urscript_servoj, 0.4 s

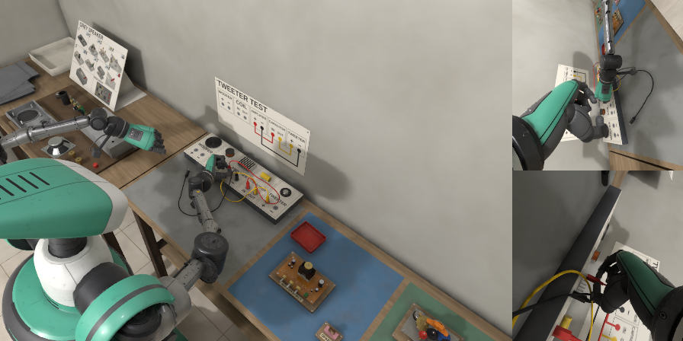R joints 74 -10 -93 50 -11 -41 14, 673 173 871, 90 -29 -32, 30 95 -2, 1, tips 17 34 106, 19 56 109, 7 45 63, -10 43 56, -22 42 51. L joints 86 100 -73 127 107 -43 -56, 453 303 1021, 50 10 -86, -34 93 -9, 16, tips 17 -25 107, 17 -69 107, 6 -43 74, -10 -40 66, -21 -39 59. Torso joints 238. Base. Camera 6 -599 1940, 49 47 -73, 70 -72 1
servoj([1.2836, -0.1757, -1.6250, 0.8785, -0.1916, -0.7190, 0.2370]) # right
rq_move(251) # right
set_thumb([0.017, 0.034, 0.106]) # right
set_index([0.019, 0.056, 0.109]) # right
set_middle([0.007, 0.045, 0.063]) # right
set_ring([-0.010, 0.043, 0.056]) # right
set_little([-0.022, 0.042, 0.051]) # right
servoj([1.4943, 1.7372, -1.2741, 2.2191, 1.8629, -0.7570, -0.9736]) # left
rq_move(213) # left
set_thumb([0.017, -0.025, 0.107]) # left
set_index([0.017, -0.069, 0.107]) # left
set_middle([0.006, -0.043, 0.074]) # left
set_ring([-0.010, -0.040, 0.066]) # left
set_little([-0.021, -0.039, 0.059]) # left
set_torso([0.238])
set_base([0.000, 0.000, 0.0000])

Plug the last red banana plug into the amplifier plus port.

servoj([1.2827, -0.1750, -1.6255, 0.8790, -0.1904, -0.7180, 0.2374]) # right
rq_move(255) # right
set_thumb([0.018, 0.041, 0.103]) # right
set_index([0.020, 0.048, 0.104]) # right
set_little([-0.021, 0.042, 0.052]) # right
rq_move(212) # left
set_middle([0.006, -0.044, 0.074]) # left
set_little([-0.022, -0.040, 0.059]) # left
